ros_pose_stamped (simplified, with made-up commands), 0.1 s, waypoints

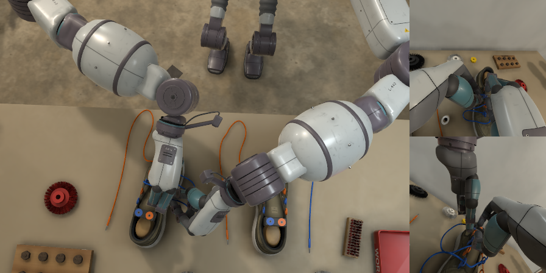R 902 -124 134, 47 -16 -87, 88 0 48, 4, tips 24 40 134, 27 75 135, 9 55 90. L 905 -88 133, -28 -68 -68, -92 0 38, 0, tips 21 -47 152, 25 -67 155, 9 -55 79. Base. Camera 980 5 1023, -27 -6 -96, -16 99 -1
right_pose: {position: {x: 0.9022, y: -0.1241, z: 0.1337}, orientation: {x: 0.698, y: 0.668, z: 0.120, w: 0.230}}
right_gripper: {position: 0.0042}
right_thumb: {thumb_x: 0.0241, thumb_y: 0.0404, thumb_z: 0.1336}
right_index: {index_x: 0.0265, index_y: 0.0751, index_z: 0.1355}
right_middle: {middle_x: 0.0089, middle_y: 0.0549, middle_z: 0.0903}
left_pose: {position: {x: 0.9049, y: -0.0876, z: 0.1328}, orientation: {x: 0.696, y: -0.596, z: 0.126, w: 0.381}}
left_gripper: {position: 0.0000}
left_thumb: {thumb_x: 0.0210, thumb_y: -0.0469, thumb_z: 0.1524}
left_index: {index_x: 0.0247, index_y: -0.0670, index_z: 0.1548}
left_middle: {middle_x: 0.0086, middle_y: -0.0550, middle_z: 0.0790}
base: {forward: 0.0000, left: 0.0000, turn_left: 0.000}

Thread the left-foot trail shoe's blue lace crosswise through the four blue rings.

right_pose: {position: {x: 0.9010, y: -0.1253, z: 0.1357}, orientation: {x: 0.698, y: 0.668, z: 0.120, w: 0.230}}
right_gripper: {position: 0.0039}
right_thumb: {thumb_x: 0.0242, thumb_y: 0.0406, thumb_z: 0.1337}
right_index: {index_x: 0.0266, index_y: 0.0750, index_z: 0.1350}
right_middle: {middle_x: 0.0089, middle_y: 0.0550, middle_z: 0.0908}
left_pose: {position: {x: 0.9049, y: -0.0874, z: 0.1329}, orientation: {x: 0.699, y: -0.591, z: 0.125, w: 0.384}}
left_thumb: {thumb_x: 0.0225, thumb_y: -0.0593, thumb_z: 0.1482}
left_index: {index_x: 0.0268, index_y: -0.0540, index_z: 0.1501}
left_middle: {middle_x: 0.0086, middle_y: -0.0542, middle_z: 0.0793}
base: {forward: -0.0004, left: 0.0001, turn_left: 0.000}
